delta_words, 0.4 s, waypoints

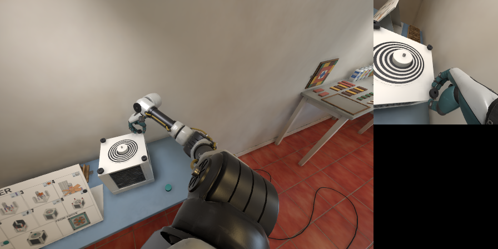R -267 572 575, 0 100 0, -99 0 15, 31, tips 15 24 124, 24 70 125, 6 70 125, -10 40 66, -21 39 59. Base. Head -64 42. Camera 795, 0 67 74, 100 0 0

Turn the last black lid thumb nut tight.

R left 1 up 1 away 1 ccw 32 open 1t500500501i500500501m500500500r500500500l500500500 B500500500 E501500
